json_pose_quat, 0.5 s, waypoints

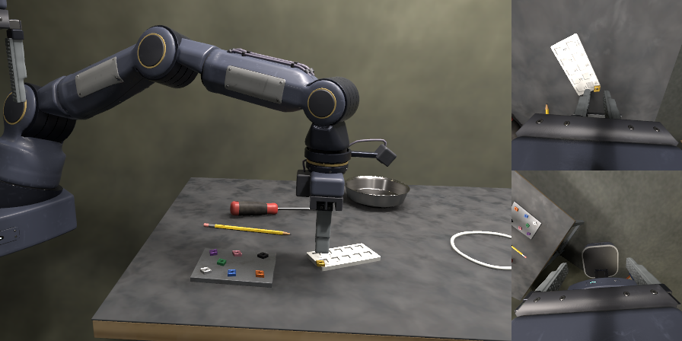R 446 14 1138, 0 0 -100, 0 -100 0, 110. L 636 443 899, 0 0 -100, 65 -76 0, 24. Camera 1034 -63 1194, -71 64 -27, 67 75 2
{"right": {"position": [0.446, 0.014, 1.138], "rotation": [0.001, 1.000, 0.000, -0.001], "gripper": 0.110}, "left": {"position": [0.636, 0.443, 0.899], "rotation": [0.000, -0.937, -0.349, -0.001], "gripper": 0.024}}

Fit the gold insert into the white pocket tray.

{"right": {"rotation": [0.000, 1.000, 0.000, -0.001]}, "left": {"position": [0.636, 0.442, 0.873], "rotation": [0.000, -0.943, -0.334, 0.000]}}
